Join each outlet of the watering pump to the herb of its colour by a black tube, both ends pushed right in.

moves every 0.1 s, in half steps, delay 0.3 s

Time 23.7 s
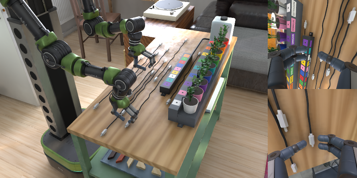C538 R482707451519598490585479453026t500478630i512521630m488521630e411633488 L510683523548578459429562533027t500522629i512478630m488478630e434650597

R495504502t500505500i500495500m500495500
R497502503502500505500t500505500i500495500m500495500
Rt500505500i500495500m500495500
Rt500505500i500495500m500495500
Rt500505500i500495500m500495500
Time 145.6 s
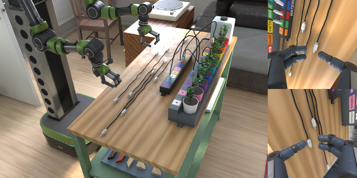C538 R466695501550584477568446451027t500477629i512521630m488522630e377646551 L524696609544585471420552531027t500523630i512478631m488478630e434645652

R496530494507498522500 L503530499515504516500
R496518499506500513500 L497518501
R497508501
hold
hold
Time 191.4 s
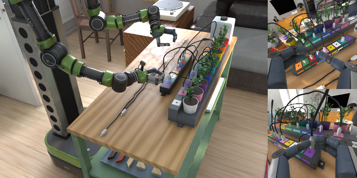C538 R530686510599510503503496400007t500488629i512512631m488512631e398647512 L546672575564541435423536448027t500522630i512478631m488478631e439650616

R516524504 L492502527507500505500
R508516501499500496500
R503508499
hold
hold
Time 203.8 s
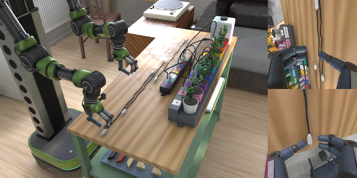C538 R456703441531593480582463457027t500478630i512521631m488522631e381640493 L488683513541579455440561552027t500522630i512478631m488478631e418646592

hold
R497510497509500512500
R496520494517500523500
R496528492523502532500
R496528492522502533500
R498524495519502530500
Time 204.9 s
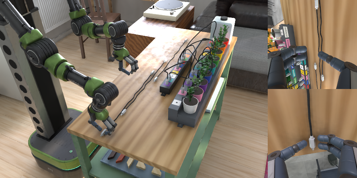C538 R455710440507600496588491452021t500481629i512519631m488519631e398625480 L488683514541579455440561552027t500522630i512478631m488478631e418646592

Rt500505500i500495500m500495500
Rt500505500i500495500m500495500 L499498502
Rt500499500i500498500m500500499
Rt500503497i500498498m500497498
Rt500504497
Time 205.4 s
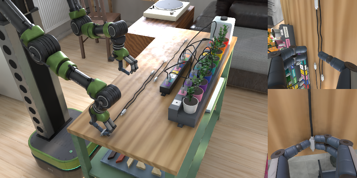C538 R455710440505600497588494452009t500487630i512512631m488513631e401622479 L488683514541579455440561552027t500522630i512478631m488478631e418646592

hold
Rt500504498i500497499m500497499
Rt500504498i500496498
Rt500505498m500496498
Ri500495498
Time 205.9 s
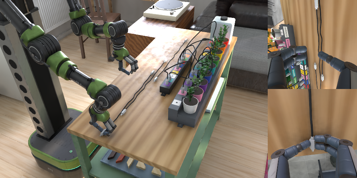C538 R455710440505600497588494452008t500487629i512513630m488513630e401622479 L488683514541579455440561552027t500522630i512478631m488478631e418646592

R497496501
Rt500506497i500494497m500495498
hold
Rt500507496i500493496m500494497
hold
hold
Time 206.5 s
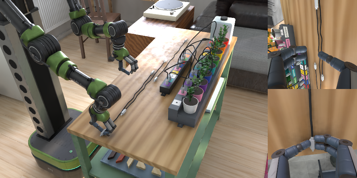C538 R455710440505600497588494452007t500488629i512512631m488512630e401622478 L488683514541579455440561552027t500522630i512478631m488478631e418646592

R502498501496500494500
R504496499491500488500 L499498504
R502488501485500478500
R497476501479502469500 L499500504
R482462498474502465500 L499504502502500501500
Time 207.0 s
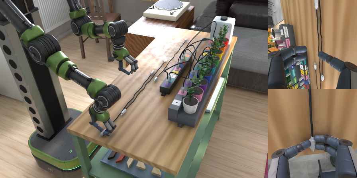C538 R455710440506600497588493452007t500488629i512512631m488512630e399624480 L488683514541579455440561552027t500522630i512478631m488478631e418646592

R464452493474504465500 L500512500505500504500
R442450483475506468500 L501522498508500507500
R424452475479510471500 L501534498511500510500
R413452469481512476500t500507496i500492495m500493497 L501540498513500511500
R407450469482512479500 L500540500513500511500
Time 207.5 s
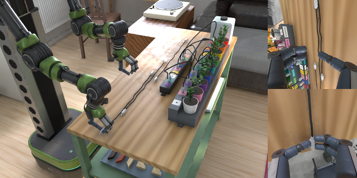C538 R453705439526595483583469454007t500488629i512512631m488512630e381639491 L488684514541580457439559553027t500522630i512478631m488478631e419645591

R404452472482512479500 L500538500513500511500
R401456475481510476500 L499538502513500511500
R401470473481510470500 L499536502511500510500
R398482470479508463500 L499534502511500510500
R397492467475510457500 L499532502509500510500
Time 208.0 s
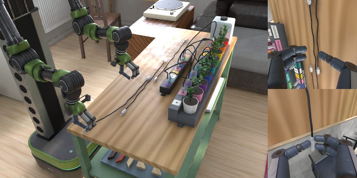C538 R437695432539586469573450453007t500488628i512512631m488512631e362647500 L488692514534587464435550558027t500522630i512478631m488478631e422643587

R394492468472510454500 L500530500510500508500
R397484474469512455500 L497530501508500507500
R400474481468514459500 L499526502508500507500
R419472488471512468500 L499522502
R441476494478510477500 L499514502505500504500
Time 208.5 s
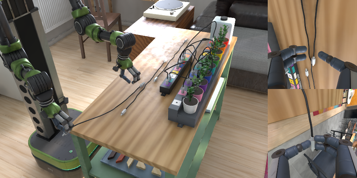C538 R417692425558568454553426458007t500488628i512512631m488512631e345650516 L488699514528591470432541561027t500522630i512478631m488478631e426641583

R465484496486508486500 L499508502
hold
hold
hold
hold
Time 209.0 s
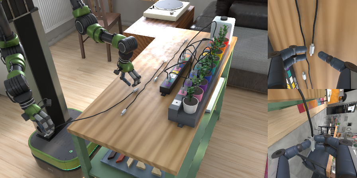C538 R405687422565548441535412468007t500488628i512512631m488512631e340649528 L488703514525593473431537562027t500522630i512478631m488478631e427640581

hold
Rt500506497i500491494 L504498495500502500500
L508500490502504501500
L511510487510506508500
L508522488520504516500
L507528492526502522500
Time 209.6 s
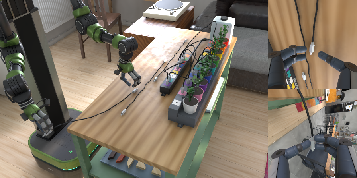C538 R404687422565547440534412468007t500488629i512512631m488512631e339649529 L488703513525593473431536563027t500522630i512478631m488478631e428639580

L505530493527502525500
L503526497526502522500
L500518500521500518500t500496500i500504500m500504500
L499510502515500512500t500495500i500505500m500505500
L497506503510500508500t500495500i500505500m500505500
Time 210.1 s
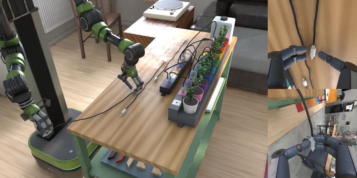C538 R404687422565547440535412468007t500488629i512512630m488512631e339649529 L490709511510599489429515569027t500522630i512479631m488478631e439628568

Lt500495500i500505500m500505500
R499498504 Lt500495500i500505500m500505500
Lt500495500i500505500m500505500
Lt500495500i500505500m500505500
L499498504t500500499i500502500m500501500
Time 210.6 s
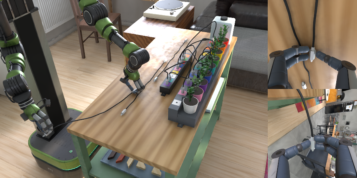C538 R404687422565547440534412468007t500488629i512512630m488512631e339649529 L489710511506600495429508570011t500514630i512486631m488486631e445619561

Lt500497497i500502498m500502498
Lt500496497
Li500502498m500503498
Li500503499
Lt500496498i500504498
Lt500495498m500504498
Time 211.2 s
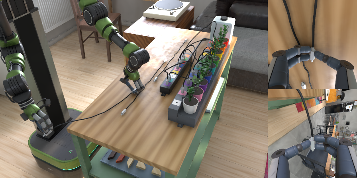C538 R404687422565547440534412468007t500488629i512512630m488512631e339649529 L489710511506600495429508570008t500513629i512487630m488487630e445619561

L502496501495500496500i500505498
R499498504 L503492499490500492500
R501498504 L502482501482500485500t500494497i500506497m500505498
R504498506503500497500 L498470506473496480500
R516494508512502491500t500506498m500493496 L498462518466486477500
